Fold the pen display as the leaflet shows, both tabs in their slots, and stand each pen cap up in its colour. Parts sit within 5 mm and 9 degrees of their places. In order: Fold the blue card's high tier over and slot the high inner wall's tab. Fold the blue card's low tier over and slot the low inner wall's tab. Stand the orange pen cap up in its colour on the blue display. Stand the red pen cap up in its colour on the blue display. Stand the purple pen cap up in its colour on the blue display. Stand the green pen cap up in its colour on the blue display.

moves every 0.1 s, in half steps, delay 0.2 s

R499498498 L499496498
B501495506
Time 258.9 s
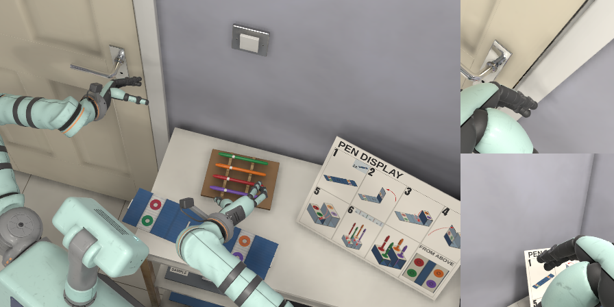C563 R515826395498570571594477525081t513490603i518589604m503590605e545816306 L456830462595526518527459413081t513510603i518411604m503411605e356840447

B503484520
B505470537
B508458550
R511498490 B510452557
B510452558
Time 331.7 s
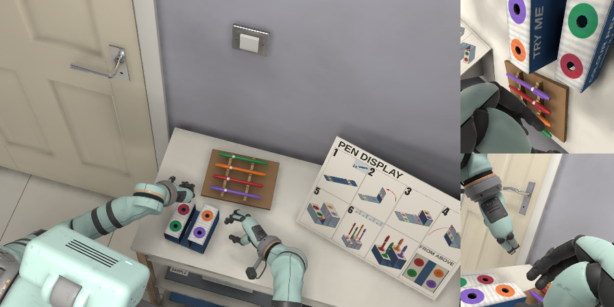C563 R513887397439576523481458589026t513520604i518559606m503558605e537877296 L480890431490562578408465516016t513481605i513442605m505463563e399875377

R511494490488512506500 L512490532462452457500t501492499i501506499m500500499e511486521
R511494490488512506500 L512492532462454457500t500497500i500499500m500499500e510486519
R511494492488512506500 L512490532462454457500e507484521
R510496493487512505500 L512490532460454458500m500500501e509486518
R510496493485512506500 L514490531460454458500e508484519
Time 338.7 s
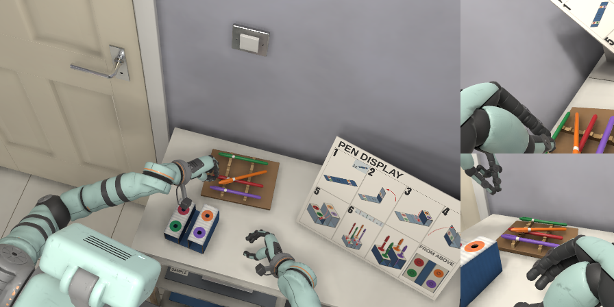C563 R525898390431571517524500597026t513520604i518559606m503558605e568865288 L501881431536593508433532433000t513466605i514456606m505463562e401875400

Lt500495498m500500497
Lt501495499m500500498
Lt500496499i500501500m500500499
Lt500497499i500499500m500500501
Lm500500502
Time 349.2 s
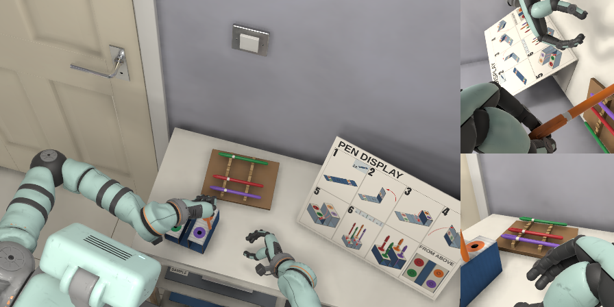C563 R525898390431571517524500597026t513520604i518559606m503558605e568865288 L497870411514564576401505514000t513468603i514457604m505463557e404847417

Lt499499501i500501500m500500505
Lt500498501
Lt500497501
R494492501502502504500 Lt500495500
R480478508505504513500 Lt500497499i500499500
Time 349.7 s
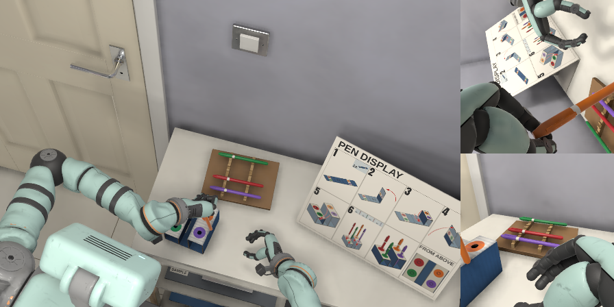C563 R525898390431571517524500597026t513520604i518559606m503558605e568865288 L497869411514564576401505514000t512469605i514459605m505463561e404846417

R467466515506506524500
R464462517508508528500
R464460517508508528500 Lt501496499i500501500
R464460517508508528500 Lt501495499
R464462517508508528500 Li500501500m500500499
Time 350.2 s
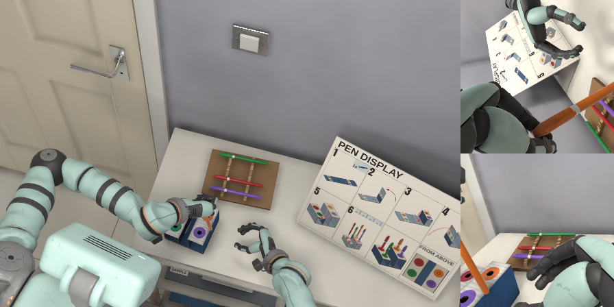C563 R519892393422558523528500596026t513520604i518559606m503558605e565869289 L497869411514564576401505514000t512469605i514459605m505463562e404846417

R464462517508508528500 Lt501494498i501504499m500500498
R462462518508508528500 Lm500500497
R462462518508508528500
R462468518508508523500 Lm500500498
R461486516505504513500 Lt500495499m500500498
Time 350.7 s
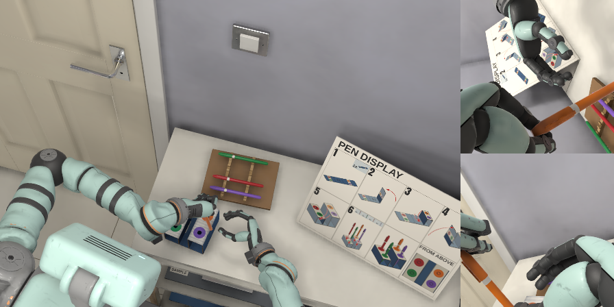C563 R508880399411531533536503593026t513520604i518559606m503558605e559877292 L497869411514564576401505513000t513467604i515458605m505463560e404846417

R460500514 Lt500496499i500504499
R465506511
R472504508
R479502507 Li501503499
R484500504 Lt501497498i501501499
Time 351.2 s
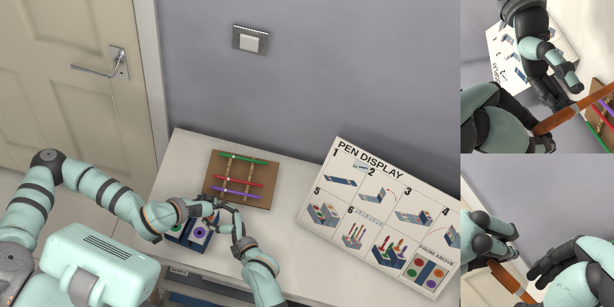C563 R498878403410522536538503592026t513520604i518559606m503558605e549886296 L497869411514564576401505513000t512467605i514459605m505463558e404846417

Lm500500501
R497498499 Lt500497499
Lt500496499
Lt500495499i500501500
Lt500496499
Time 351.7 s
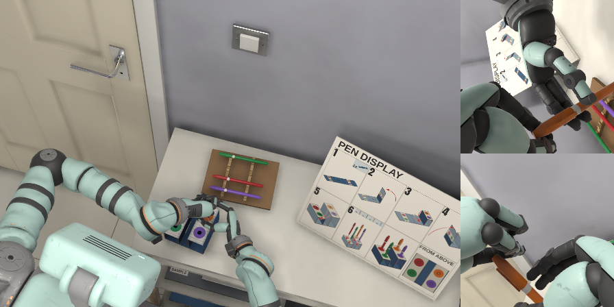C563 R496879404410523536538503592026t513520604i518559606m503558605e546888298 L497869411514564576401505514000t512469605i515460605m505463558e404846417

Li500500499
Rt500503501i500495500m500497501 Lt500496498
Rt500504501i500494500m500496501 Li500502499m500500499
Rt500504500i500494500m500495500 Lt500496499i500500499
Rt500505500i500494500m500494500
Rt500505500i500494500m500494500
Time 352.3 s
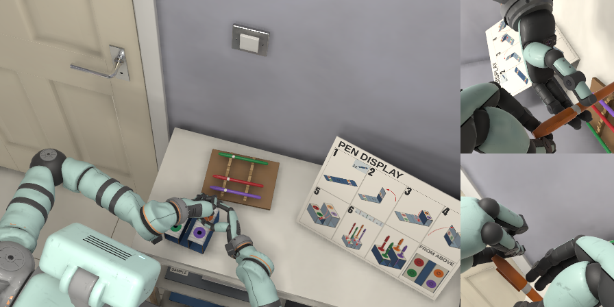C563 R496879404410523536538503592021t513522605i518555606m503556606e546888298 L497869411514564576401505514000t512468604i515460605m505463558e404846417

Rt500505500i500494500m500494500
Rt500505500i500493500m500494500 Lt501496499i500499500
Rt500505500i500493500m500494500 Lt501497499m500500501
Rt500505499m500494499
Ri499496498m500499499
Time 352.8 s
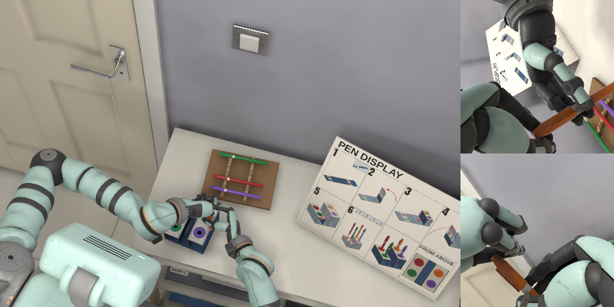C563 R496879404410523536538503592006t513529605i518547606m503548606e546888298 L497869411514564576401505514000t512469605i515460604m505463557e404846417

Rt501509496i499495497m500499498
Rt501514495i499494497m500499498
Rt502514495
Rm500498499
Rt503512496
